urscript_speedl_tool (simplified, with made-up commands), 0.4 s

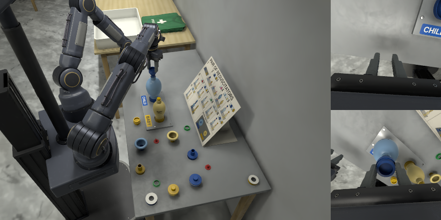R -79 786 1080, 0 100 -1, 83 0 -56, 40. L -236 917 1192, 0 100 0, 27 0 -96, 27. Base. Camera 1749, -1 72 70, 100 1 0

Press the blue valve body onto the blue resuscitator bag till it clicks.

right: speedl(in_tool([0.002, 0.001, 0.015, 0.00, 0.00, 0.00]), a=5)
right: rq_move(195)
left: speedl(in_tool([0.000, 0.000, 0.000, 0.00, 0.00, 0.00]), a=5)
left: rq_move(193)
set_base([0.000, 0.000, 0.000])
